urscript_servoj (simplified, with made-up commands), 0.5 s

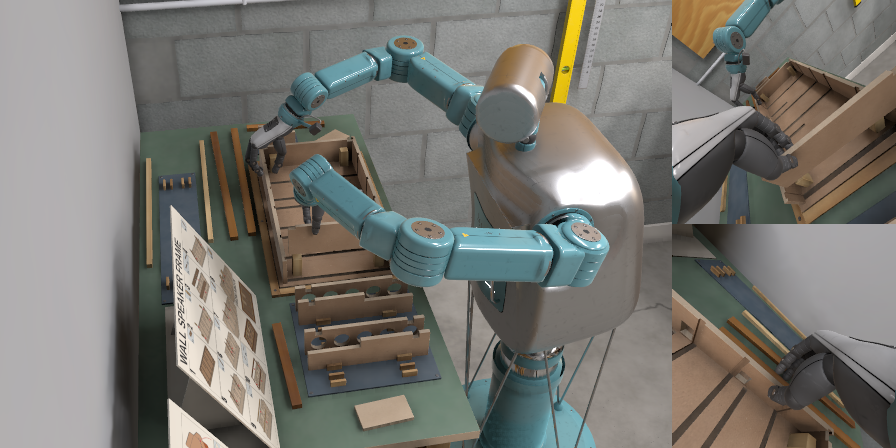R joints 118 73 -106 103 73 -56 36, 572 -394 87, 2 0 -100, 100 0 2, 20, tips 15 30 124, 21 65 125, 5 64 125. L joints 115 9 -96 75 121 -57 -31, 511 -86 138, -1 1 -100, 2 100 1, 3, tips 16 -38 124, 23 -55 125, 4 -57 125. Torso joints 220. Base. Camera 742 1268 1197, -16 -78 -61, -98 20 1
right: servoj([2.0551, 1.2696, -1.8460, 1.7945, 1.2726, -0.9801, 0.6358])
right: rq_move(203)
right: set_thumb([0.015, 0.030, 0.124])
right: set_index([0.021, 0.065, 0.125])
right: set_middle([0.005, 0.064, 0.125])
left: servoj([2.0061, 0.1558, -1.6693, 1.3110, 2.1203, -1.0032, -0.5350])
left: rq_move(248)
left: set_thumb([0.016, -0.038, 0.124])
left: set_index([0.023, -0.055, 0.125])
left: set_middle([0.004, -0.057, 0.125])
set_torso([0.220])
set_base([0.000, 0.000, 0.0000])

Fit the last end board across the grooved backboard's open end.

right: servoj([2.1079, 1.3529, -1.7617, 2.1062, 1.4085, -1.0408, 0.4715])
right: rq_move(201)
right: set_thumb([0.015, 0.029, 0.124])
left: servoj([2.0072, 0.1562, -1.6691, 1.3120, 2.1203, -1.0034, -0.5342])
left: rq_move(255)
left: set_thumb([0.021, -0.070, 0.107])
left: set_index([0.019, -0.034, 0.115])
left: set_middle([0.005, -0.045, 0.119])
set_base([0.000, 0.000, 0.0001])
